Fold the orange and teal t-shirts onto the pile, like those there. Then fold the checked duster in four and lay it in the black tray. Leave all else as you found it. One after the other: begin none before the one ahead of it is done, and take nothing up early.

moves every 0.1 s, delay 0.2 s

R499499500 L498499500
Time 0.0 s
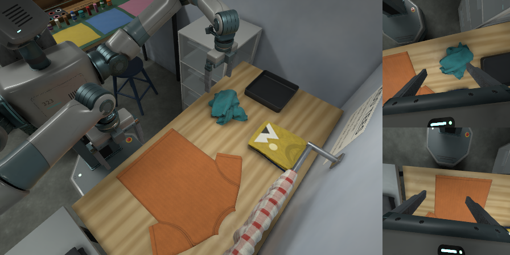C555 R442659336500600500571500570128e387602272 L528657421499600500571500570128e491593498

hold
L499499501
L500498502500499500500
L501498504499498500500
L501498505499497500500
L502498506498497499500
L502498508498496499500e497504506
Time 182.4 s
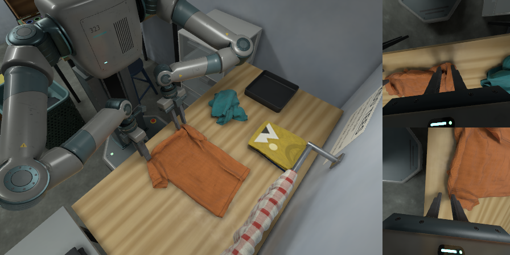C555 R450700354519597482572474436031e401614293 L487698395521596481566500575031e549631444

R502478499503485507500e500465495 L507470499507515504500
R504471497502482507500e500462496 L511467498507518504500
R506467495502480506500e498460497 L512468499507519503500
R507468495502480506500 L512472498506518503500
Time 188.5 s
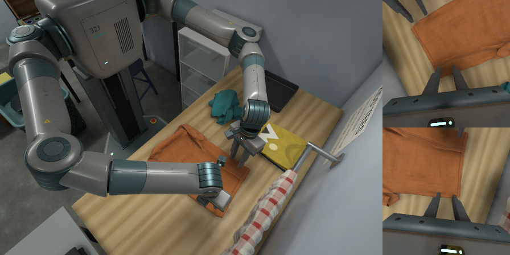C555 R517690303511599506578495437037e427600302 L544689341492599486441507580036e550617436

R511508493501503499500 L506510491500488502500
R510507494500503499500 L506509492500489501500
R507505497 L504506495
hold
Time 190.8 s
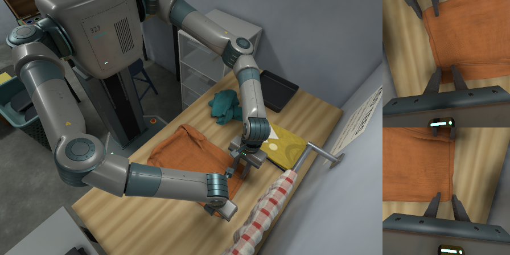C555 R524702298514599501573490433037e434608306 L547702335494599486425505566033e544623429

hold
R499499501499500500503
hold
hold
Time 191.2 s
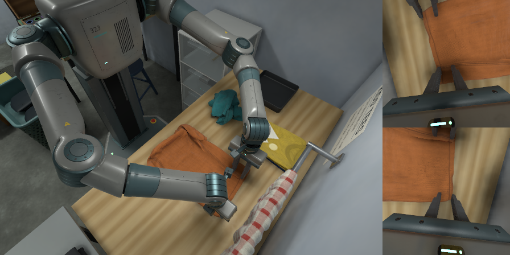C555 R524703297515599501573490433033e433608306 L547702335494599486425505566033e544623429

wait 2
L499500501
R500500501 L499501501
R500501501 L499502501
L499502501
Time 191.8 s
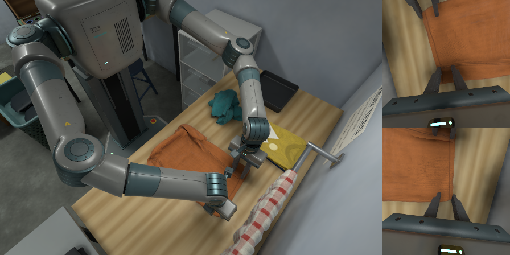C555 R524703298515599500573489433036e433608306 L547702335494599486425505566033e544623429

L499502501
R499500501 L499502500
L499502500
R499500501 L499503500
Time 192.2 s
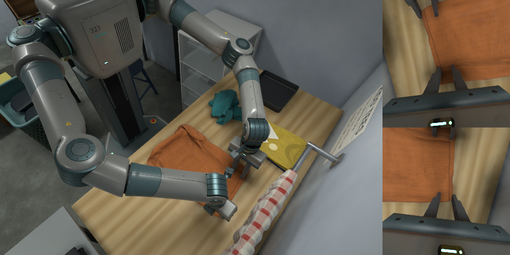C555 R524703298515599500573489433036e434608306 L547703335494599486425505566033e544624429

R499500501 L499503501
R500501501
hold
hold
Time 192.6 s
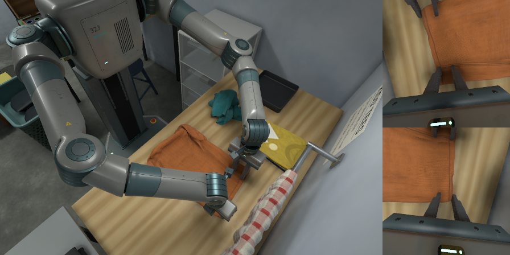C555 R524703298515599500573489433036e434609306 L547704335494599486425505566033e543624429

R499500501
R498501502500500500494 L498502502500500500495
R497501503 L497502502
R496501503500500500496 L496502503500500499495
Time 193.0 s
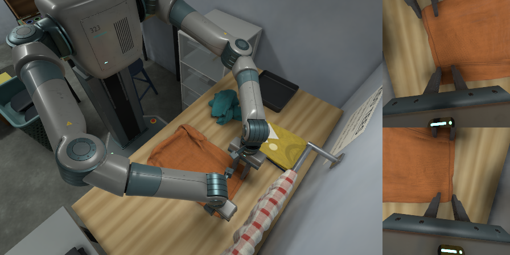C555 R524704298515599500573489433036e434609307 L547704335494599486425505566033e543624428

R496502503 L496502503
R496502503500500500494 L496502503499500500496
R496502504 L496502504
R496502504500500500496 L497502504500500500495
